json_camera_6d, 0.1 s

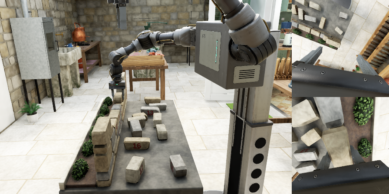R -193 6 1697, 3 94 35, -100 3 1, 56. L -88 -261 882, 3 95 32, 19 31 -93, 110. Base. Camera 702, -3 -95 -32
{"right": {"position": [-0.193, 0.006, 1.697], "rotation": [0.001, 0.350, -0.937, -0.999, 0.033, 0.011], "gripper": 0.056}, "left": {"position": [-0.088, -0.261, 0.882], "rotation": [0.982, -0.089, 0.167, 0.186, 0.307, -0.933], "gripper": 0.110}, "base": [0.000, 0.000, 0.000]}

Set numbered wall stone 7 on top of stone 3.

{"right": {"position": [-0.192, 0.025, 1.702], "rotation": [0.009, 0.355, -0.935, -0.999, 0.033, 0.003], "gripper": 0.044}, "left": {"position": [-0.087, -0.261, 0.882], "rotation": [0.982, -0.089, 0.167, 0.186, 0.308, -0.933], "gripper": 0.110}, "base": [0.000, 0.000, 0.000]}
